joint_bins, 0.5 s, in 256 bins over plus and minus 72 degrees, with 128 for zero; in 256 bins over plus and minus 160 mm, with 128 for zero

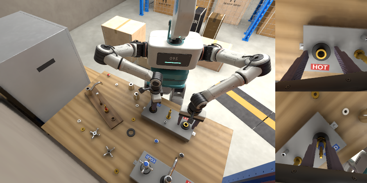R joints 119 29 -115 122 -73 70 -20, 349 -97 84, 0 0 -100, -97 -24 0, 25. L joints 118 23 -126 101 -67 64 -128, 447 111 58, 0 0 -100, -22 -97 0, 76. Torso joints 340. Base. Camera 863 -117 870, -62 -10 -78, -13 99 -3

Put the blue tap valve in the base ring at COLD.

138 123 117 128 135 118 230 34 128 128 128 128 128 128 128 151 128 128 128 128
